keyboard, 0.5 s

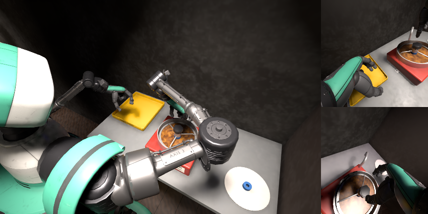R 82 569 532, 1 100 0, 97 -1 -25, 67, tips 15 6 124, 24 87 126, 6 89 125, -10 40 66, -21 39 60. L -199 599 647, 29 91 -29, -70 -1 -72, 59, tips 15 -9 124, 24 -83 125, 6 -83 125, -10 -40 66, -21 -39 60. Base. Camera 804, -2 69 72, 100 2 0

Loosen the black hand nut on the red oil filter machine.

R> f3 e3 x3 thumb 0 -1 0 index 0 -1 0 middle 0 -2 0 ring 1 0 0 little 0 0 -1 L> x11 thumb 0 -5 0 index 0 3 0 middle 0 2 0 ring -1 0 0 little 0 0 -2
